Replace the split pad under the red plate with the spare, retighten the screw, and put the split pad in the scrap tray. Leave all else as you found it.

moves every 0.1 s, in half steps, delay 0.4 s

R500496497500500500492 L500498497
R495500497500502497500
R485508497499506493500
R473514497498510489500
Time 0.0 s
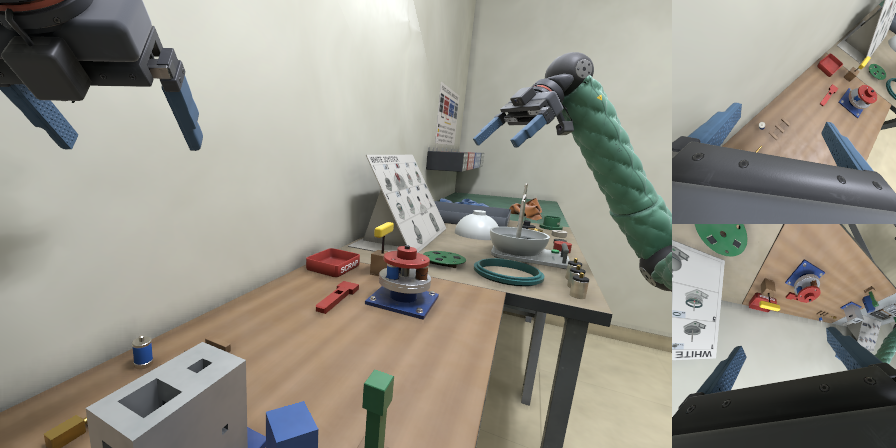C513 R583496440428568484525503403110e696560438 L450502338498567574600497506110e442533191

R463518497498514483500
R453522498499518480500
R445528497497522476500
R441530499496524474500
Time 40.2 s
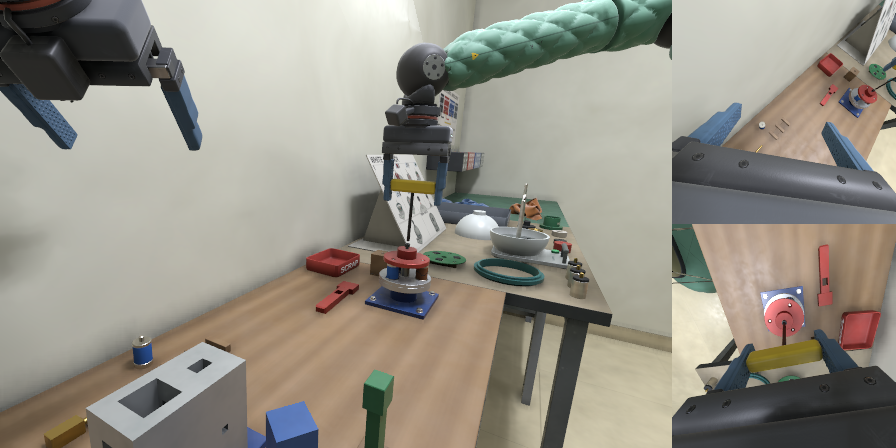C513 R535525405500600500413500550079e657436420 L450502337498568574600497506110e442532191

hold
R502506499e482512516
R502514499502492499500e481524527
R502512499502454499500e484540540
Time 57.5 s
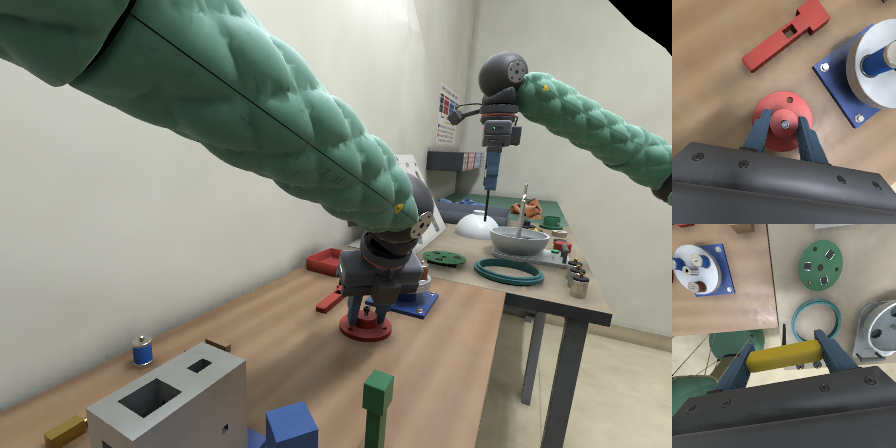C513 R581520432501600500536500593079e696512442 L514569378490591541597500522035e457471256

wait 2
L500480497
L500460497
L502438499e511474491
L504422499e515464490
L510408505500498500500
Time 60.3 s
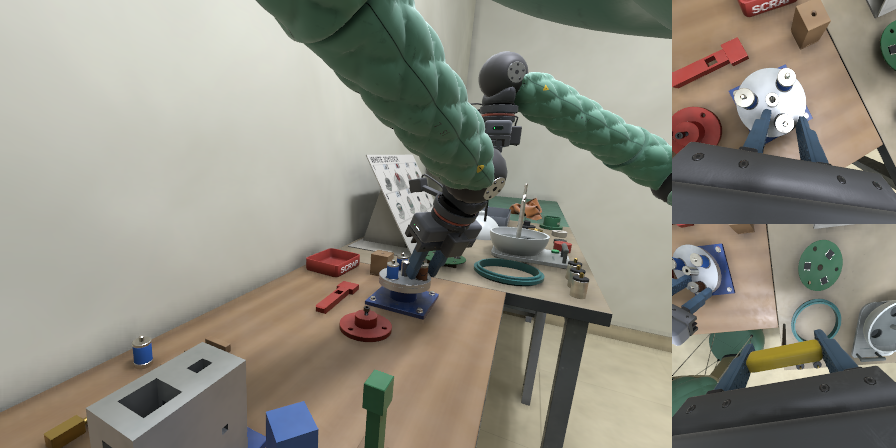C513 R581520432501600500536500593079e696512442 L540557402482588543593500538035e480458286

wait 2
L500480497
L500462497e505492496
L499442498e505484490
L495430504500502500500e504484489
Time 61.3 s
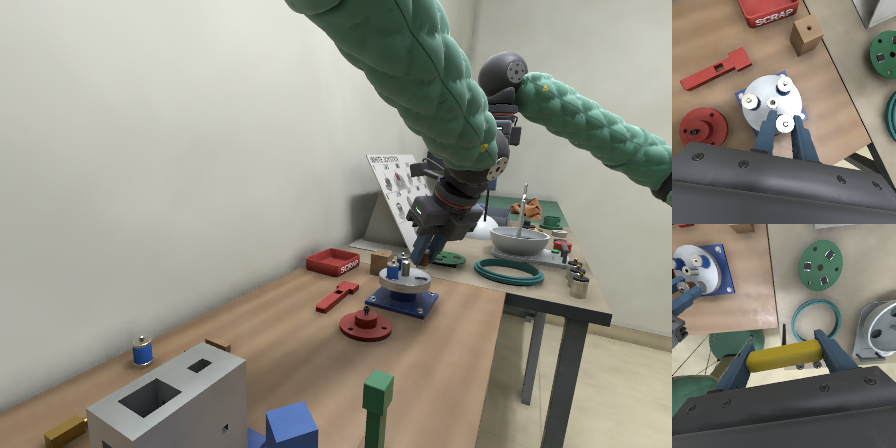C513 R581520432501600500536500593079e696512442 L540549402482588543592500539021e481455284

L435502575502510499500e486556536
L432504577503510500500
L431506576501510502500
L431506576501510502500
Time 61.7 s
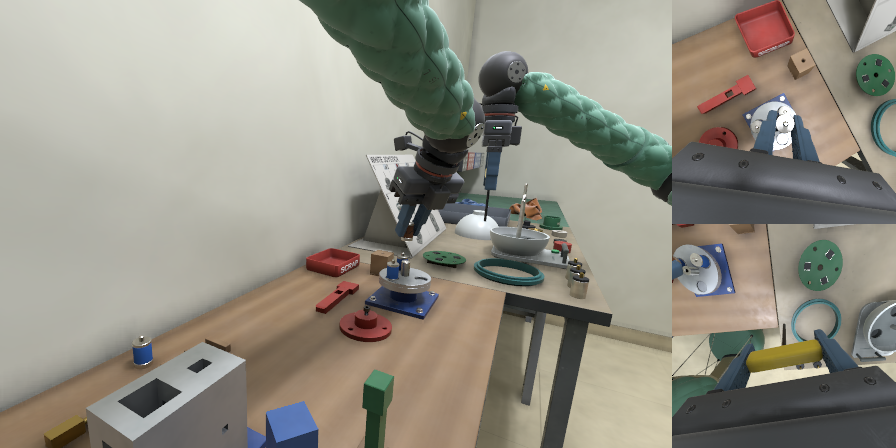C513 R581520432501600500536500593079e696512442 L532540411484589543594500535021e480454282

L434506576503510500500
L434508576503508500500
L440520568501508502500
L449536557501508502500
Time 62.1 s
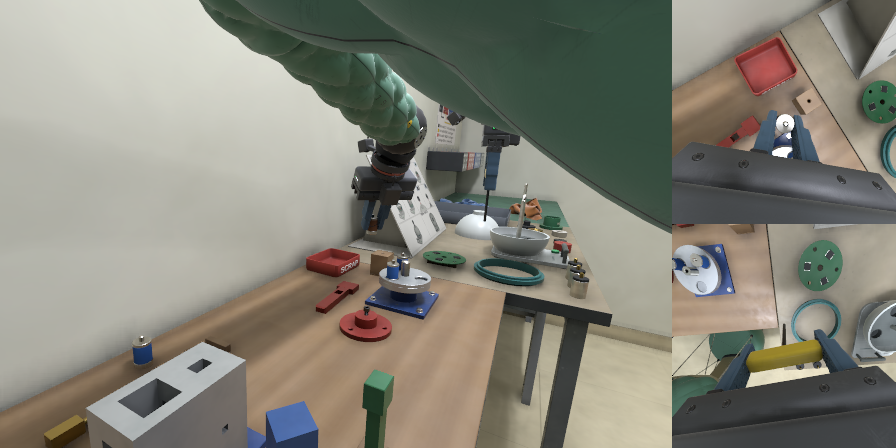C513 R580520432501600500536500593079e696512442 L517542429488589544596500528021e477465288

L466546537e508554540
L482550519
L494542505501502502500
L499530498
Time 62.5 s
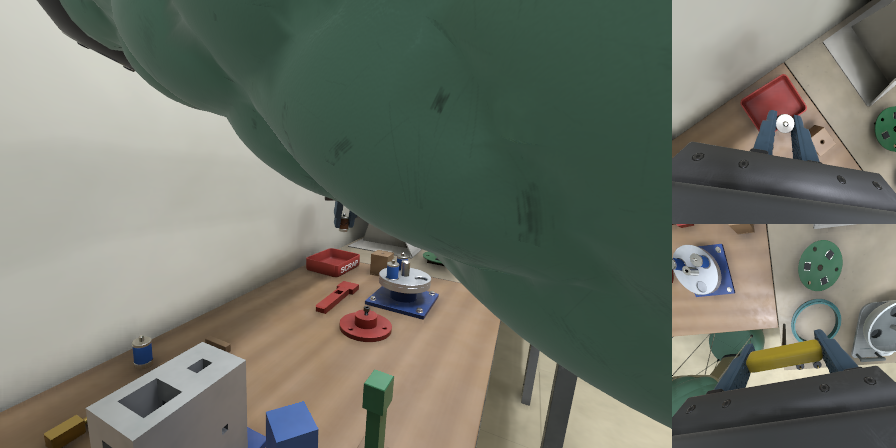C513 R580520432501600500536500593079e696512442 L504546445491589545598500521021e477478297

L500514497
hold
hold
hold
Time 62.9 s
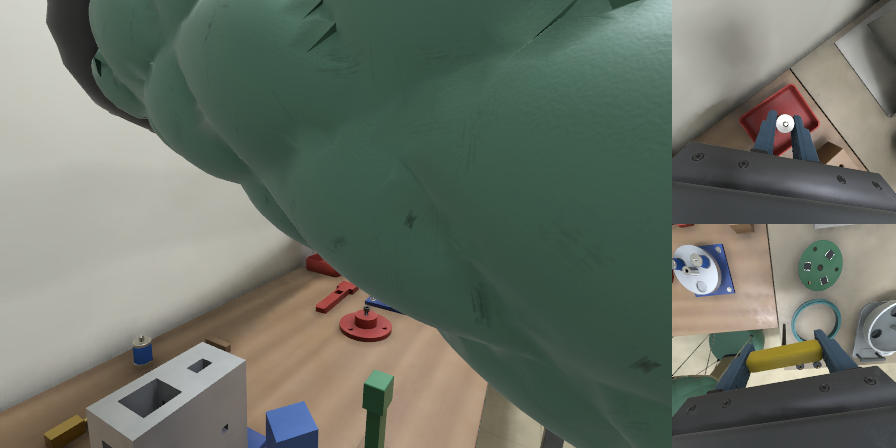C513 R581520432501600500536500593079e696512442 L500556449491589545598500519021e477485301

L503512497
L505528496503500500500
L503536495
L500534494
L500528497
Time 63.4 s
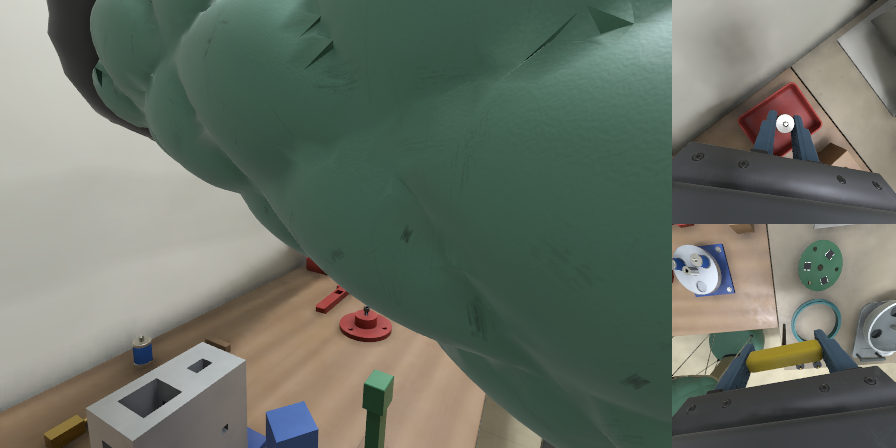C513 R581520432501600500536500593079e696512442 L500557449491589545598500519021e476486302

L502518499
L500508497
hold
hold
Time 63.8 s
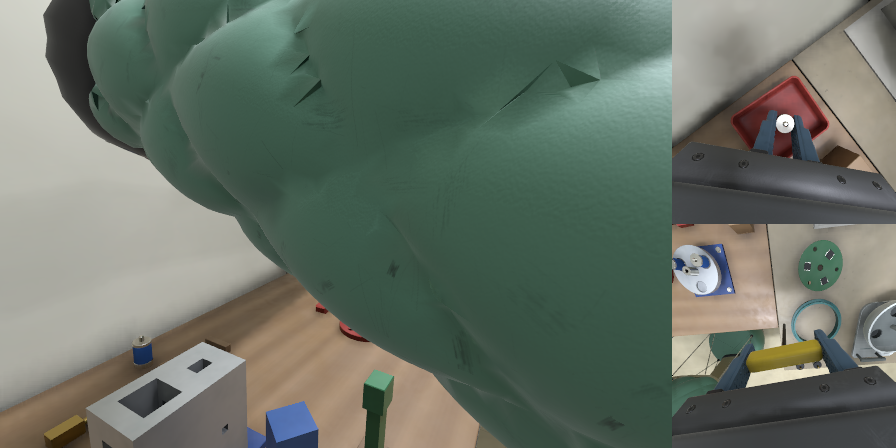C513 R580520432501600500536500593079e696512442 L500565449491588546598500519021e476490302

hold
L500498497500500500521
hold
hold
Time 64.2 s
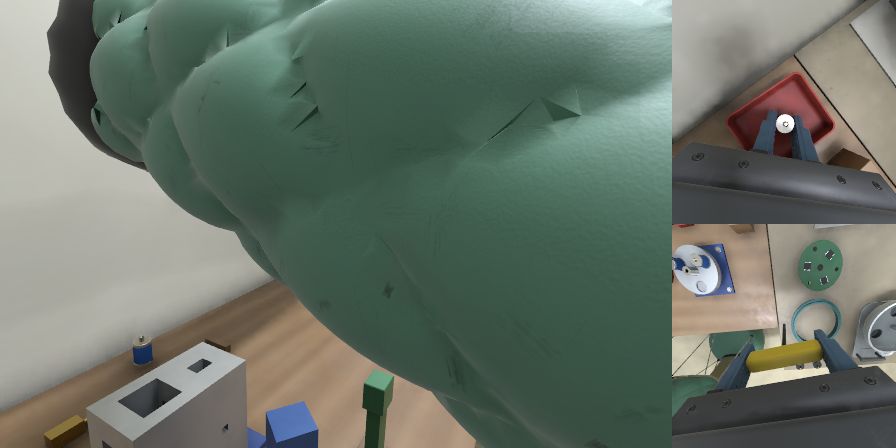C513 R581520432501600500536500593079e696512442 L501568449491588547598500519021e475491303

hold
hold
hold
hold
L500480497
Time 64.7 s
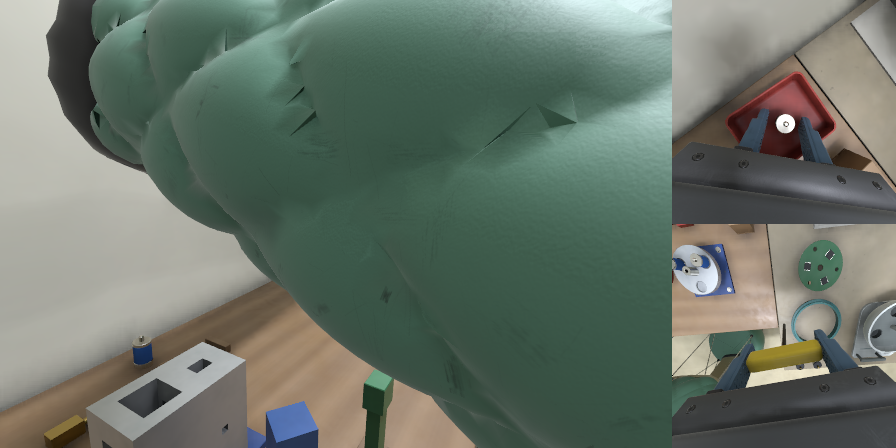C513 R580520432501600500536500593079e696512442 L500568449491588546598500519042e475491303

L500460497
L500440494
L496432490500498500512
L485432473500494500500
L473446454500492500500
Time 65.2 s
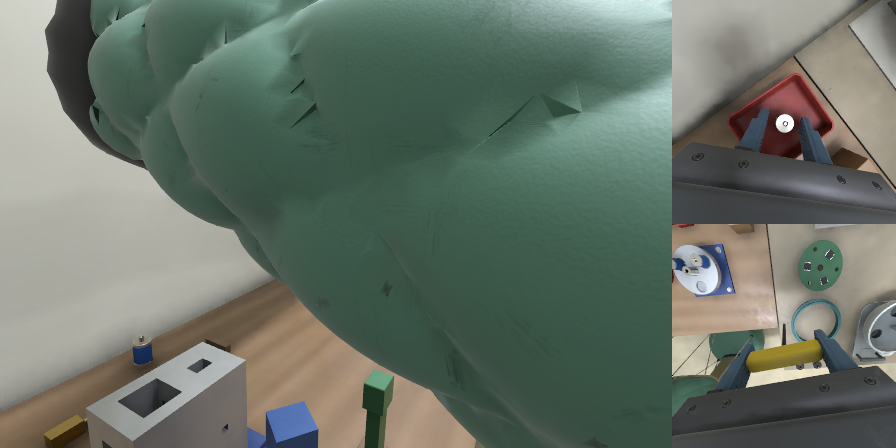C513 R580520432501600500536500593079e696512442 L500566449491588546598500519042e475491302

L459468432501490502500e475472453
L451486416501486502500e469474440
L446494407503484500500e464480431
L444498405503484500500e464484428
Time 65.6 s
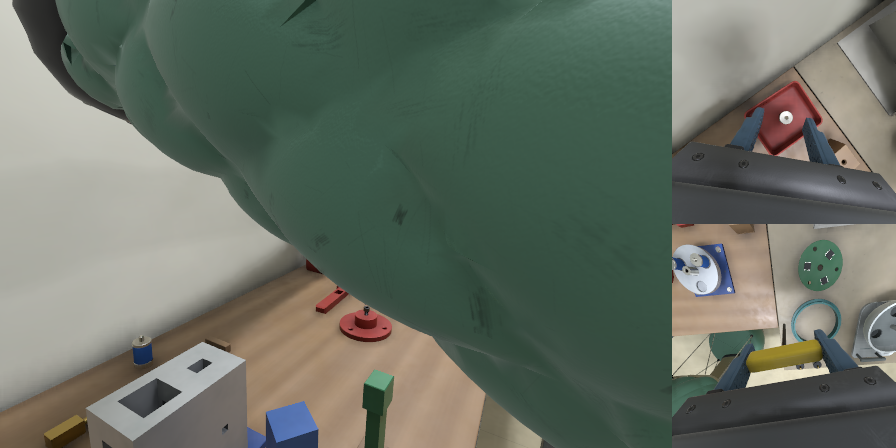C513 R581520432501600500536500593079e696512442 L498553445490588546598500522054e475484299

L443496404501484502500
L443496401501484502500
L443498401501484502500
L442498402501484502500e475488426
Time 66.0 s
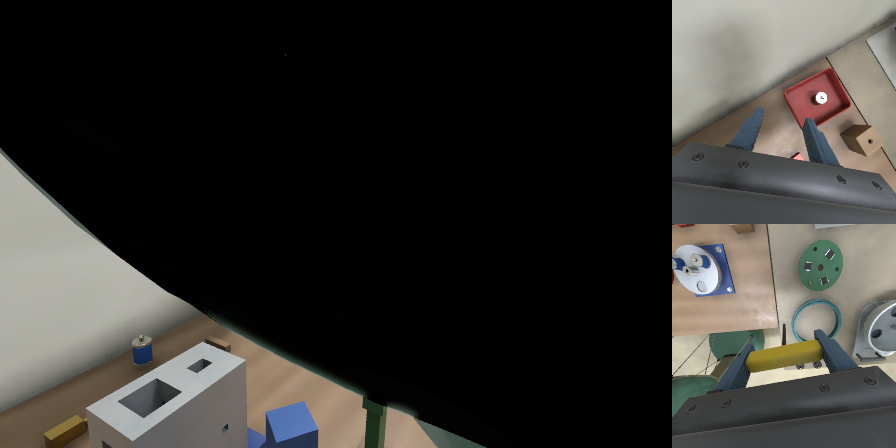C513 R580520432501600500536500593079e696512442 L487550428484587547595500532054e468476283

L442498402501482502500
L443496401501482502500
L445496402501484502500
L443496404501484502500e483500422
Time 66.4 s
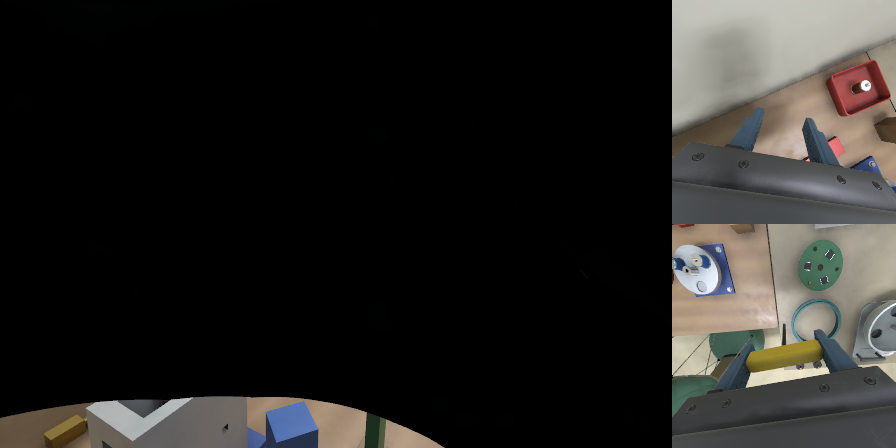C513 R581520432501600500536500593079e696512442 L475550408478586546590500543054e460471265

L442498402501484502500e486498422
L445498402501484502500e487502421
L445496402501484502500e489506420
L443498404501482502500e492508420
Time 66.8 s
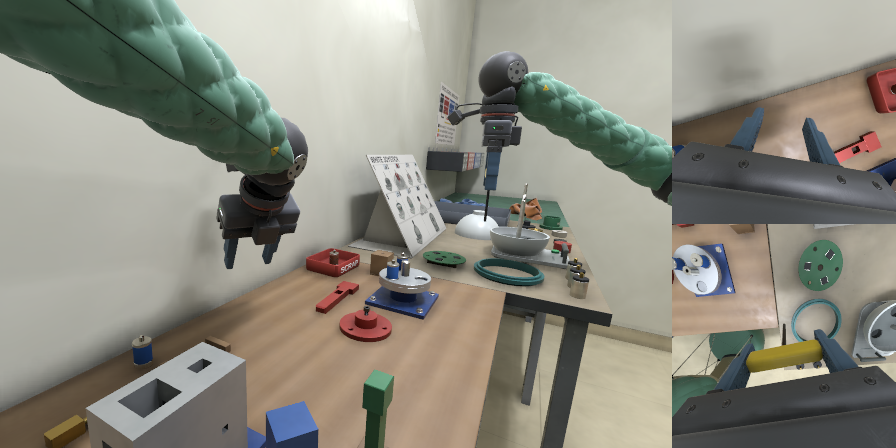C513 R581520432501600500536500593079e696512442 L462550387471585544584501554054e455469245

L447496411503484500500e495508430
L452502417500486500500e495512436
L463514436500490500500e495516457
L476528457501492502500
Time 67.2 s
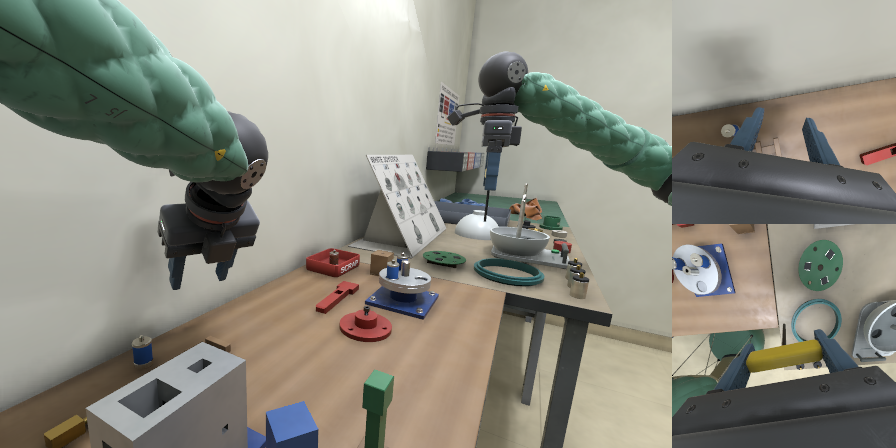C513 R581520432501600500536500593079e696512442 L450550367465584542577501563054e452468225

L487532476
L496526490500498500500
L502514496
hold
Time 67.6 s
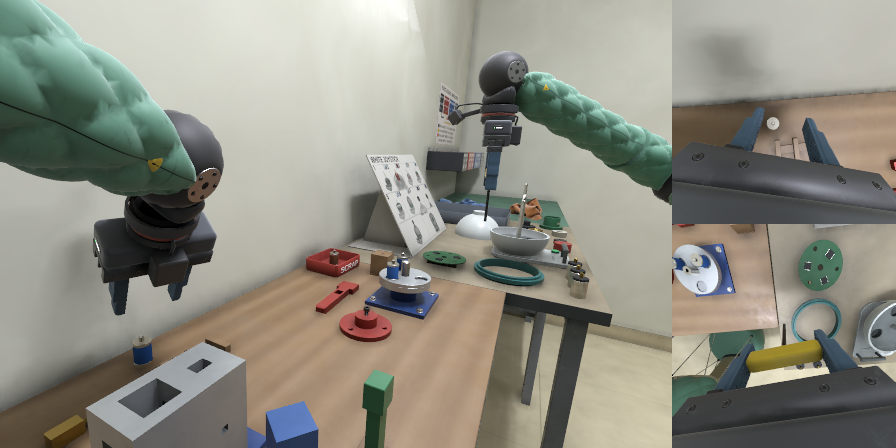C513 R581520432501600500536500593079e696512442 L440552352461583539571500570054e452469210

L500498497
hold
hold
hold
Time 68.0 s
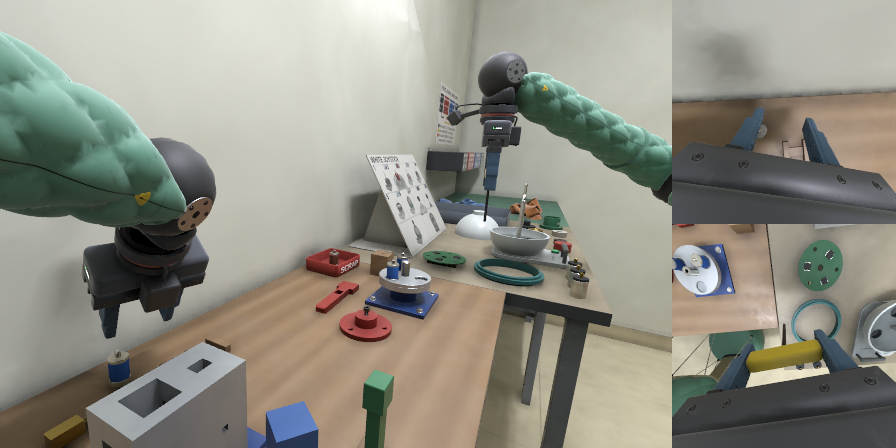C513 R580520432501600500536500593079e696512442 L439557350461583539570500571054e451472208

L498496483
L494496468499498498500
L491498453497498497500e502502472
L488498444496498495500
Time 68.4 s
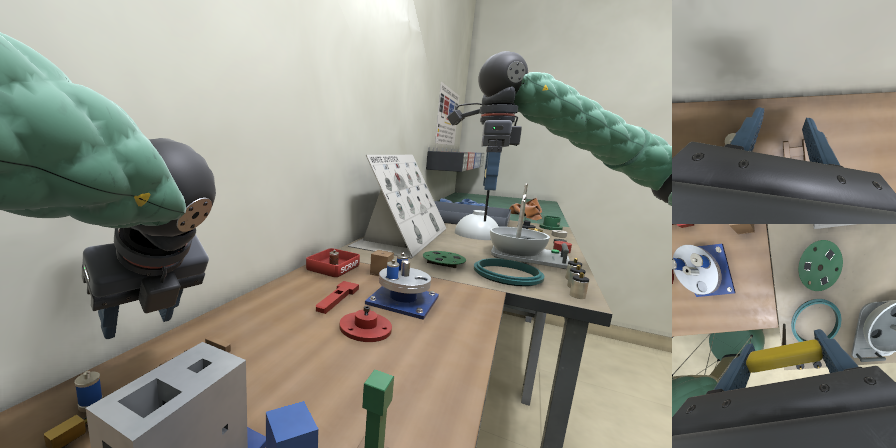C513 R580520432501600500536500593079e696512442 L439558350461583539570500571054e450472208

L487498442496496495500
L488498447496496495500
L493498458
L495496473499498498500
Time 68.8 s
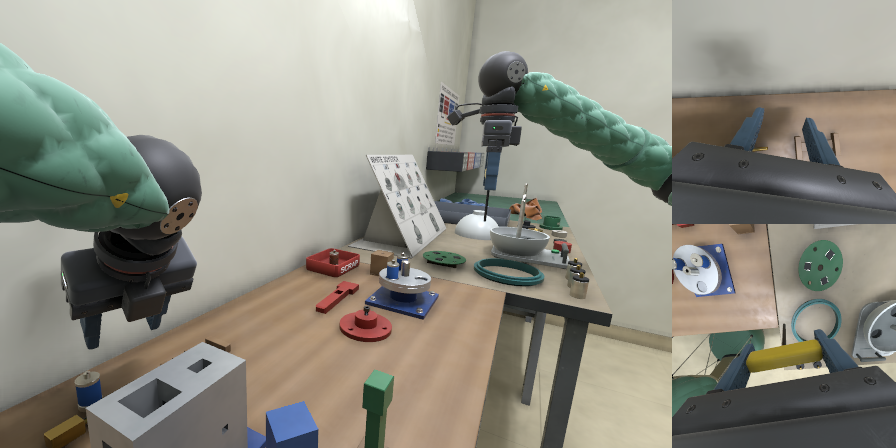C513 R580520432501600500536500593079e696512442 L437558343461584537569500572054e451472203

L498496486
L499498493
hold
hold
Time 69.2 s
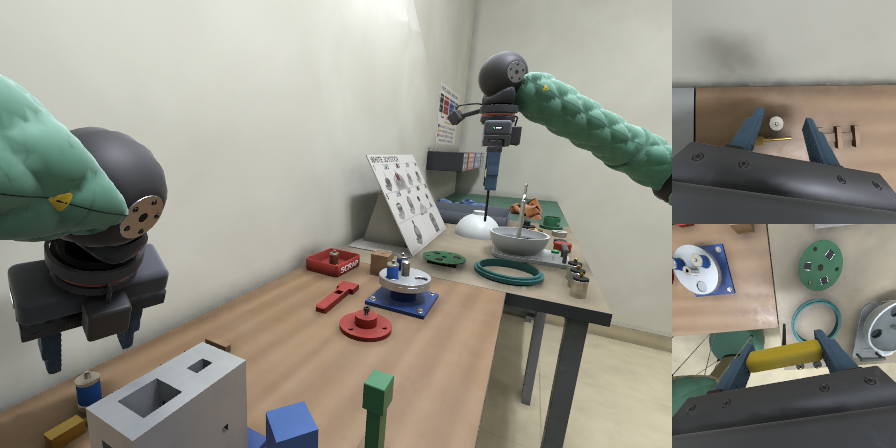C513 R581520432501600500536500593079e696512442 L435558333463586535568500573054e452474193

L499512496e496502514
L500526494
L502538496497500500500
L500540497
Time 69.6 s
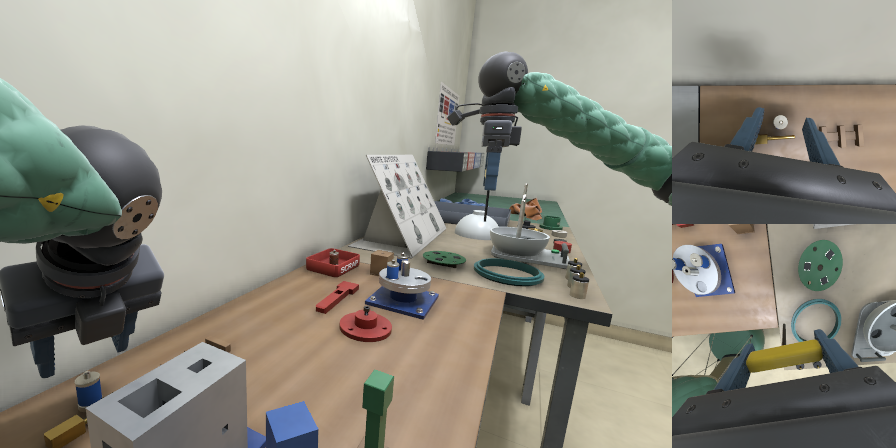C513 R581520432501600500536500593079e696513442 L435558332463586534568500574054e452474192

L500534497500500500500
L502524496
L502510496
hold
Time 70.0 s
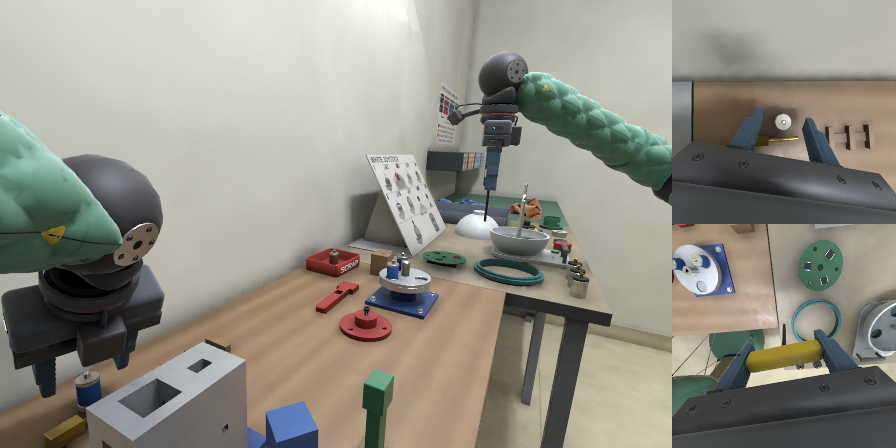C513 R581520432501600500536500593079e696512442 L435564332463587533568501574054e451476193

hold
L500498500500502500482
L501498502502502499460
L502498499503500500460
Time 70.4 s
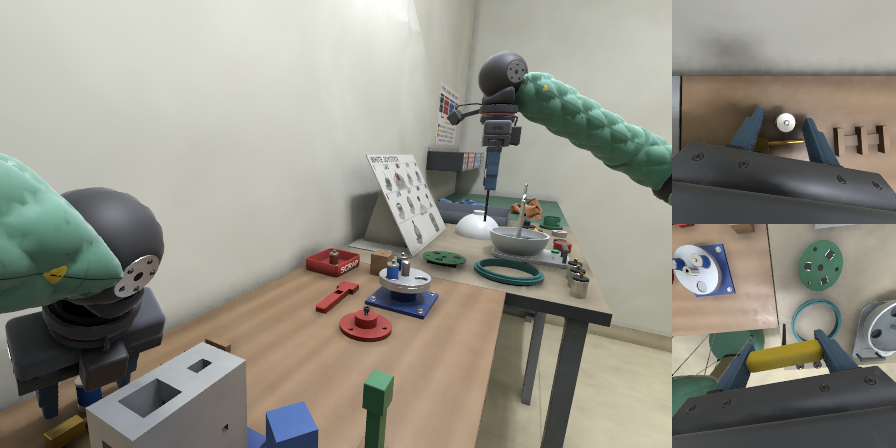C513 R580520432501600500536500593079e696512442 L435569331463587533568501574054e450479194

L500498497501500502472
L500498497500500500500
Le499496514
hold
hold
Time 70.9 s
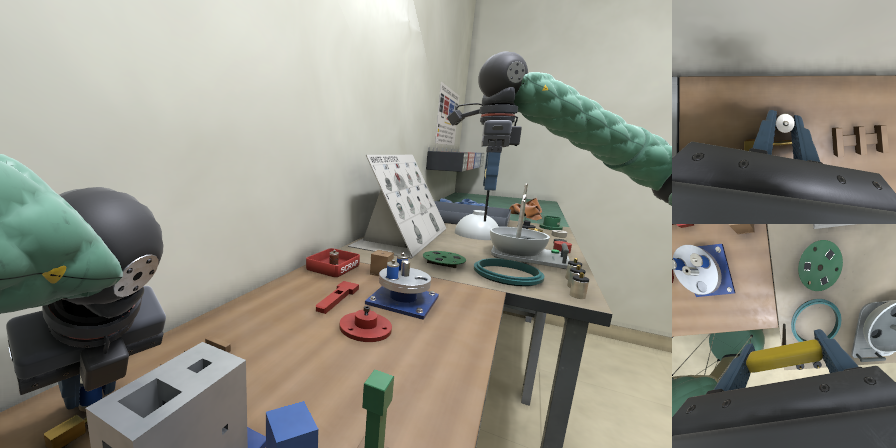C513 R580520432501600500536500593079e696512442 L435569332463587534568500573021e450479193

hold
L500480497
L502460499
L504438499
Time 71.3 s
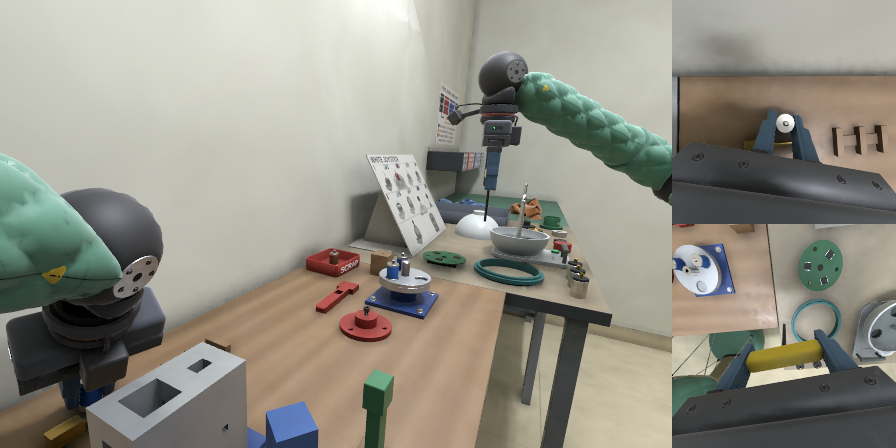C513 R581520432501600500536500593079e696512442 L435569332463587534568500573021e450478194

L510422502e513468502
L525414513500502500500e515460514
L542414527500506500500e514458525
L562436541500508500500e510464545
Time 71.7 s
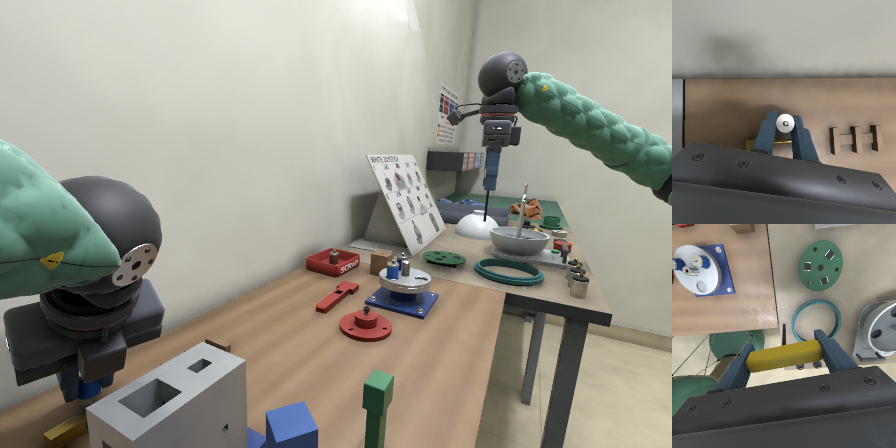C513 R580520432501600500536500593079e696512442 L435565332463587534568500573021e451477193

L578458554500510500500e504470563
L589474560500510500500e502474572
L591486559500510500500e502478578
L594492559500512500500e504478581
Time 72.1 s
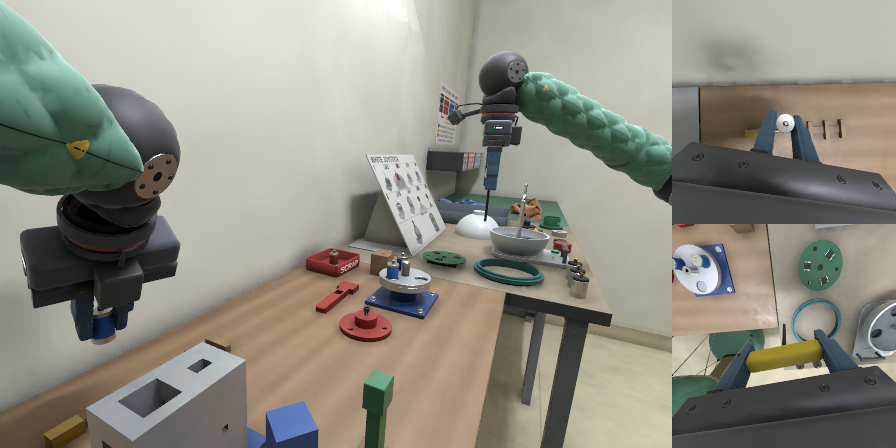C513 R581520432501600500536500593079e696513442 L440548335464587535569500572021e454469193

L595492561502512499500e505482585
L595492561502512499500e507484587
L595492561500512500500e509486590
L595492561500512500500e513486592
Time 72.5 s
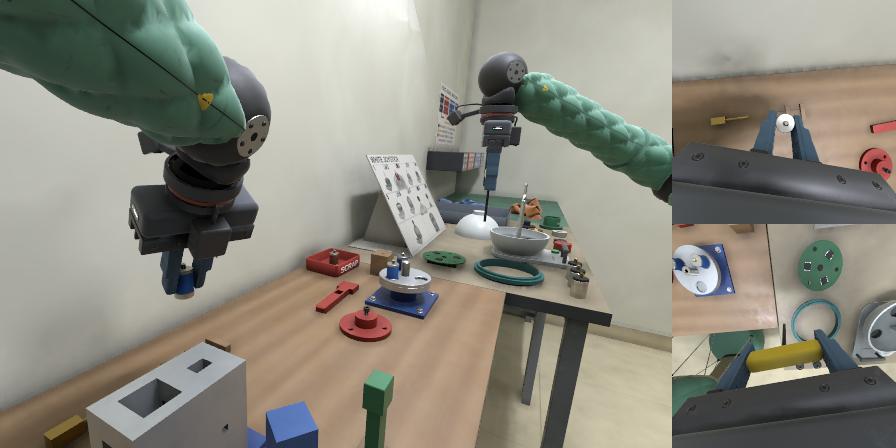C513 R580520432501600499536500593079e696512442 L458542348466587537574500567021e456462207

L595490561502512499500e518488591
L594490559503512500500e520488591
L594490559501510502500e523492594
L595490561500510500500e526494597
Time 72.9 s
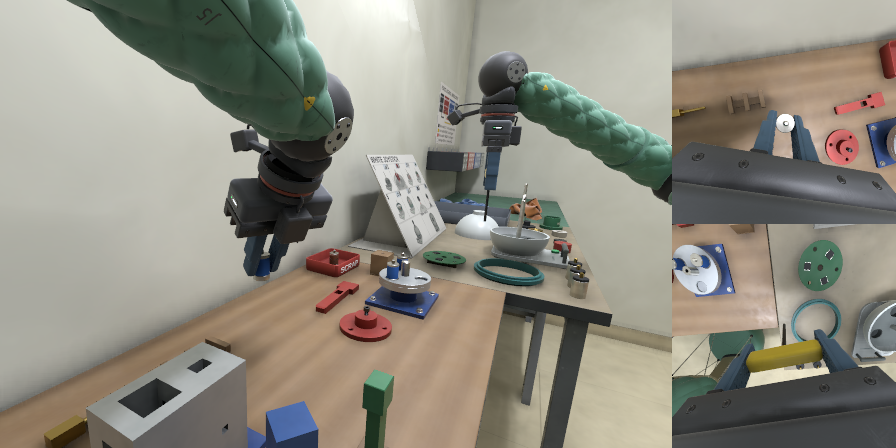C513 R580520432501600500536500593079e696512442 L478541361470587540580500560021e458456224

L592492560502512499500e527496593
L595492561502512499500e532496594
L594492559500512500500e535500592
L594490559500512500500e537502592
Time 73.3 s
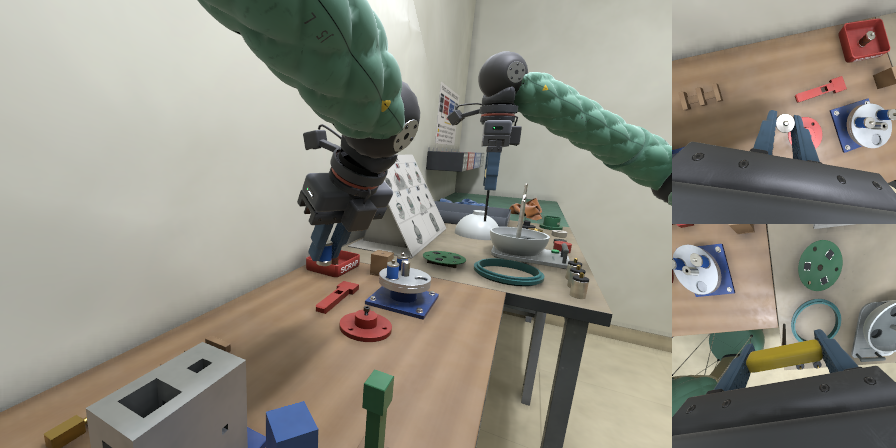C513 R581520432501600500536500593079e696512442 L499540374473586542585501553021e463452242

L589492557502510499500e538504589
L584502554502510499500e535510586
L573520545502510499500e531520579
L550538531
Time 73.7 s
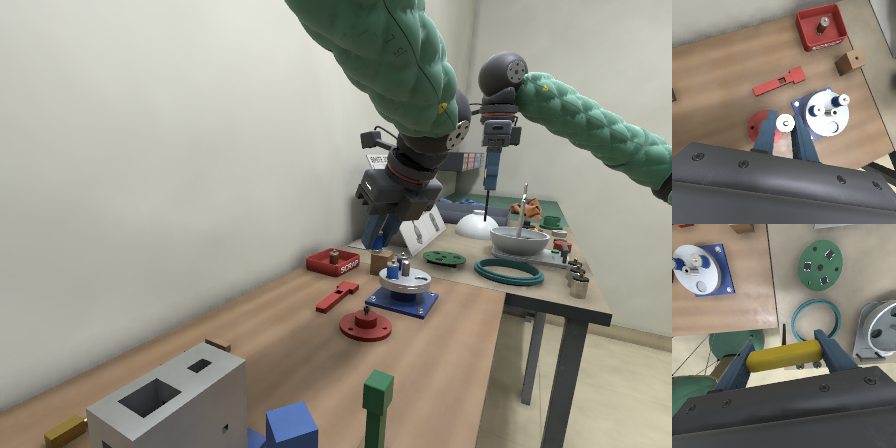C513 R581520432501600500536500593079e696512442 L519539388477587544589500546021e471450260

L529552515501504502500
L511548504501502502500
L504540499
L502528499
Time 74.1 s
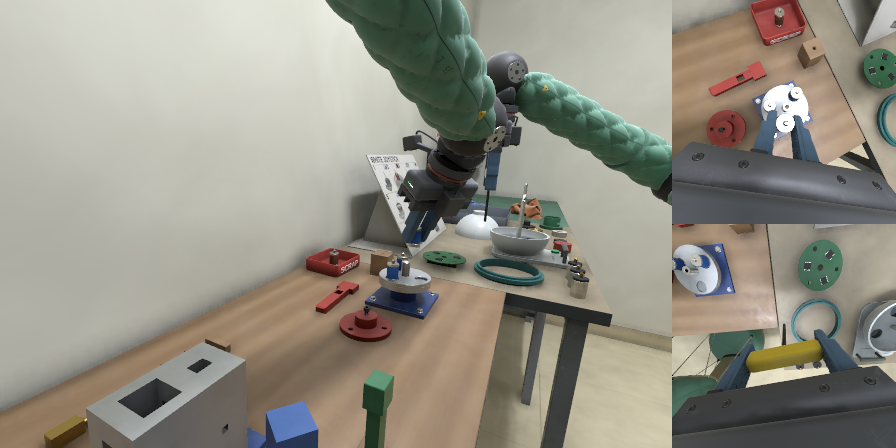C513 R581520432501600500536500593079e696512442 L537541400481587546592500539021e479450276

L502520496
L502510496
hold
hold
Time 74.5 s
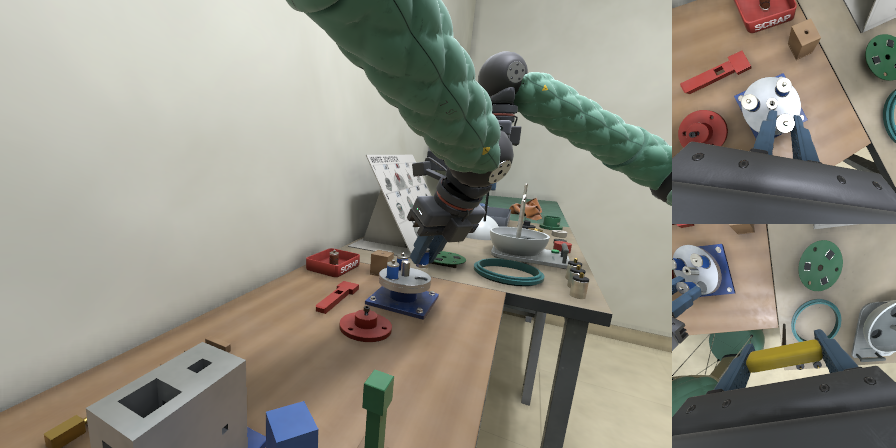C513 R580520432501600500536500593079e695512442 L540551402481587546593500538021e480455283

hold
L497500497
L497502497
L499504498
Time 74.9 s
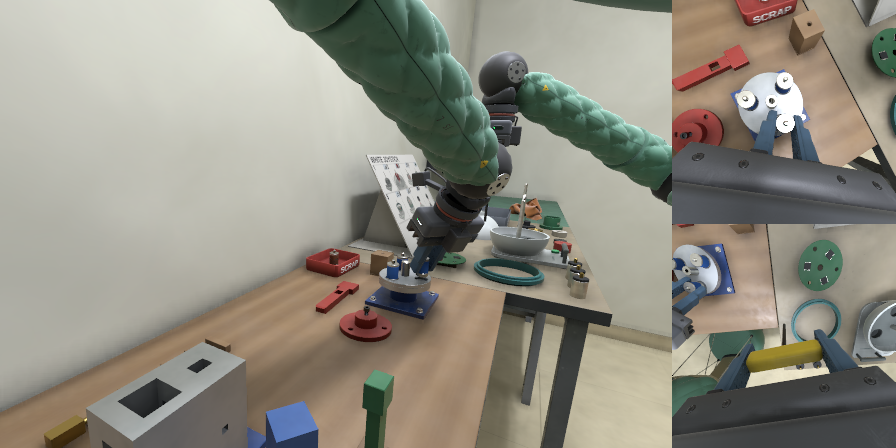C513 R581520432501600500536500593079e696512442 L541554402481587546593500538021e480457285

L500506497
L502508496
L502508496e502510514
L500506497e503508513
hold
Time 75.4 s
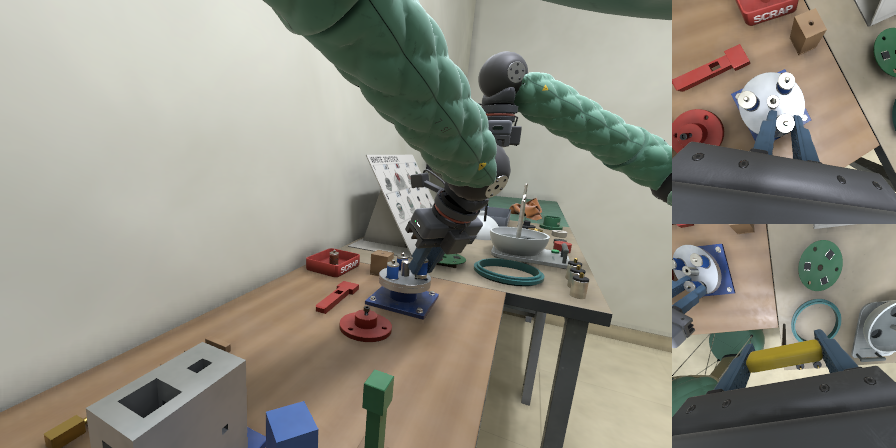C513 R580520432501600500536500593079e696512442 L540555402481587546593500538021e479457285

L499504498
hold
L499498498500500500515
L499498498500500500513
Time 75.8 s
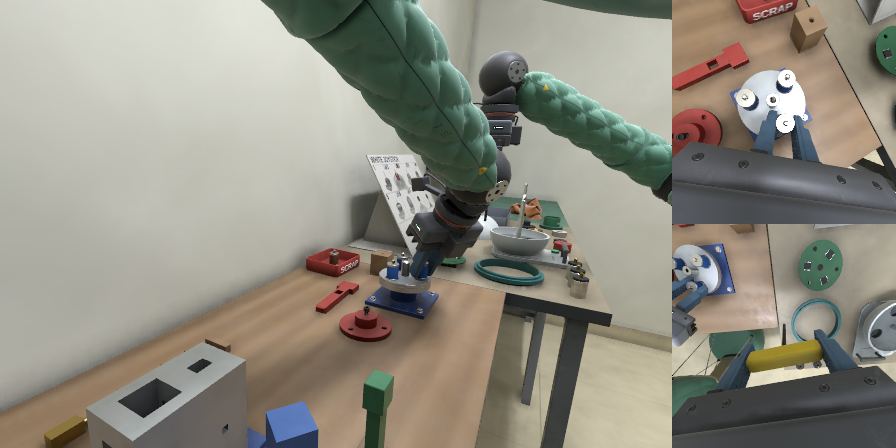C513 R581519432501600500536500593079e696512442 L540557402481586547593500538021e480457285

hold
hold
hold
hold
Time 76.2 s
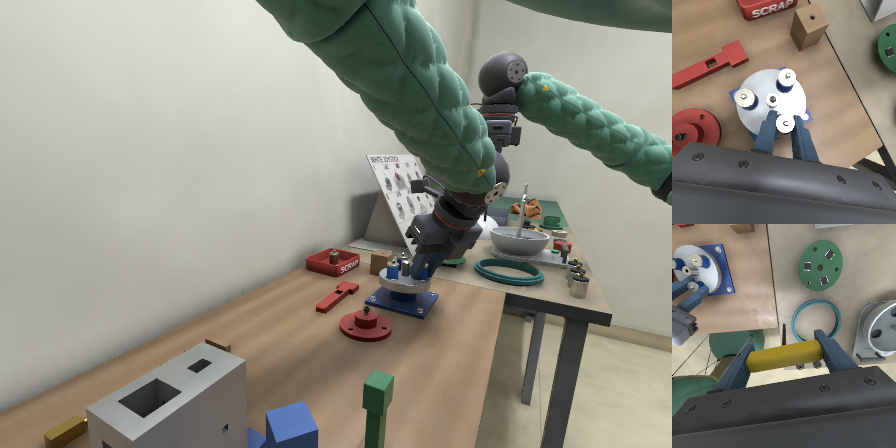C513 R581520432501600500536500593079e696512442 L540557402481587546593500538021e480458285

hold
L500480497
L500462497
L498442494
L494432490500500500528e500480479
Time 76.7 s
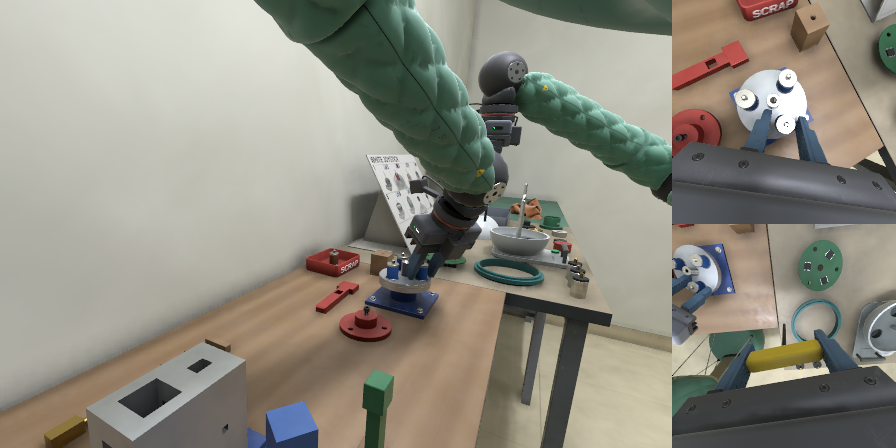C513 R581520432501600500536500593079e696512442 L540558402481587546593500538034e480458285

L482436479500504500500e491482465
L467452465497506500500
L445472449496510498500
L433492439495512497500
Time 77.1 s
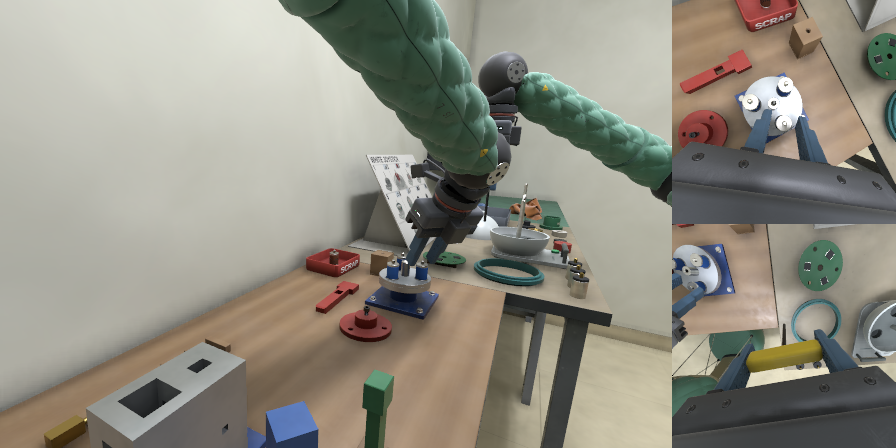C513 R580520432501600500536500593079e696512442 L540549402481587546593500538034e480455283

L427504431493512498500e446530425
L427512431493512498500e450530427
L438530440493512498500e455538441
L452548454494510500500
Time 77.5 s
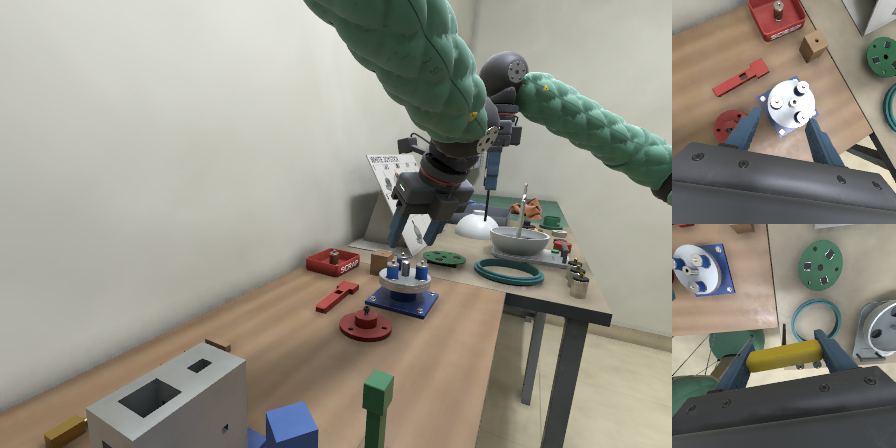C513 R581520432501600500536500593079e695512442 L531541394484588545595500532062e474452271

L472560471
L487558485
L498544494500500500500
L502530496
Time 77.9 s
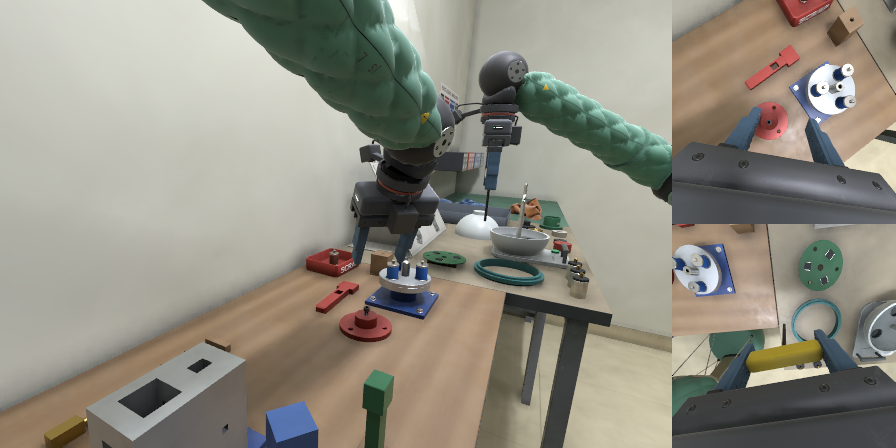C513 R581519432501600500536500593079e696512442 L516546381490590542597500524062e463458254

L502514496e499510514
hold
hold
hold
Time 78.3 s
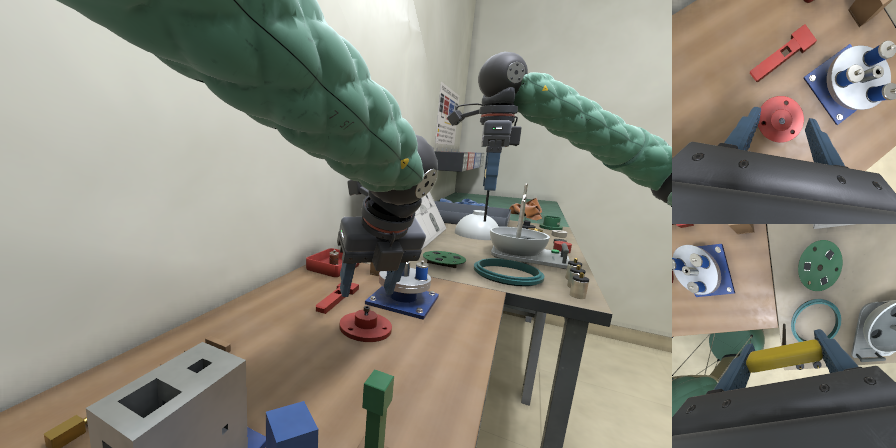C513 R581520432501600499536500593079e696512442 L513557378490590541597500523062e459465252

L502512499499500498500
L503526500
L502534499
L500534497
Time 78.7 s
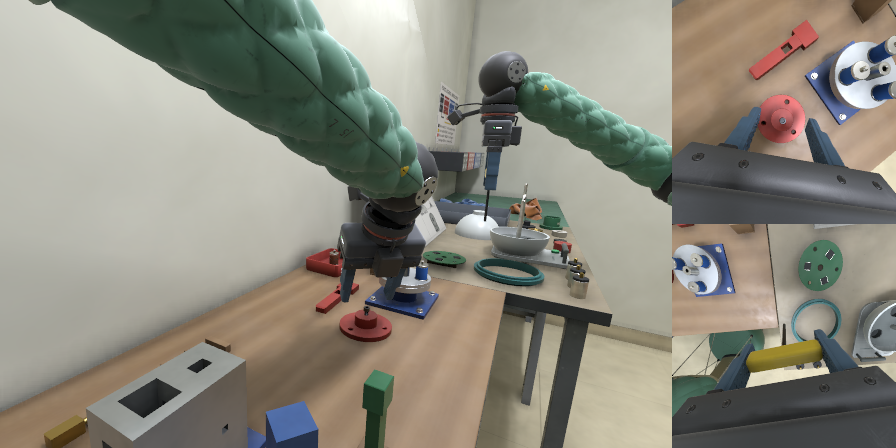C513 R581520432501600500536500593079e696512442 L513559378490590542597500523062e459465253

L500530497
L502520499e499514517
L502508499
L502500496
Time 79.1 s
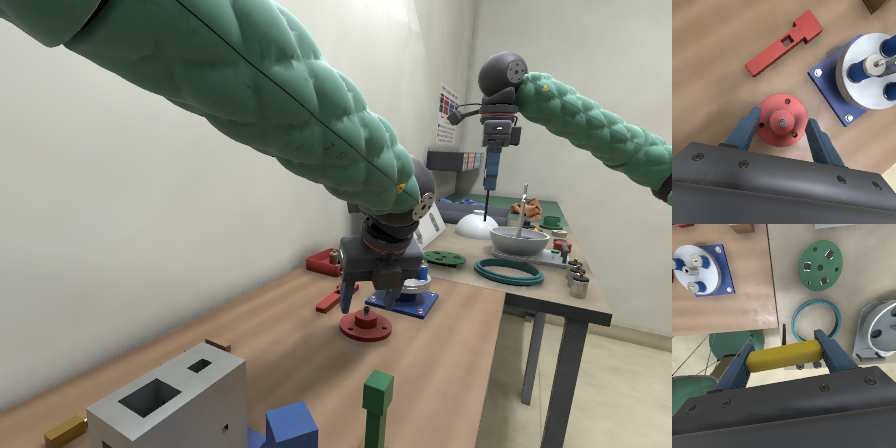C513 R580520432501600500536500593079e696512442 L514565378491591541597500523062e458468255

hold
hold
L499498498500500500484
L499496498500500500460
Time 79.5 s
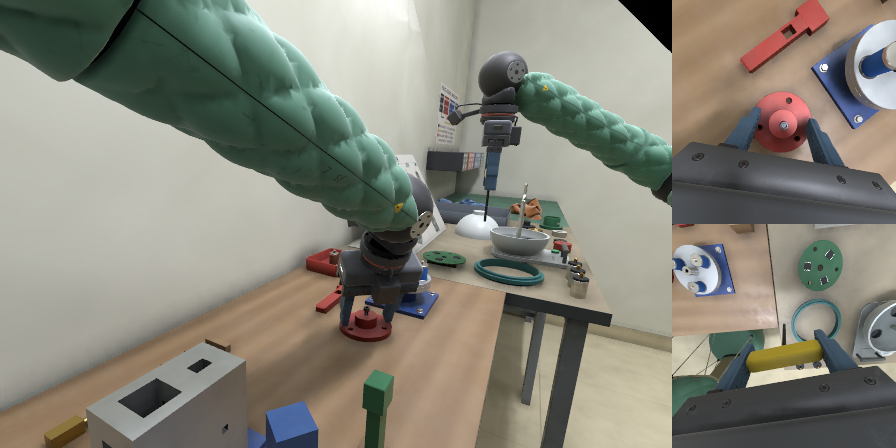C513 R581520432501600500536500593079e696512442 L514569379491591541597500523062e458470257

L499496498500500500460
L500496497501500502461
hold
hold
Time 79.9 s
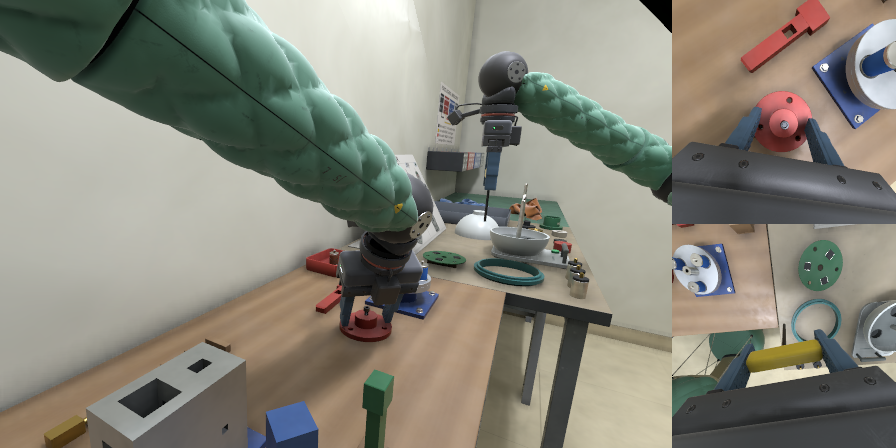C513 R580520432501600500536500593079e696512442 L514569379491591541597500523049e458470257

hold
L500480497
L500462497
L500440497
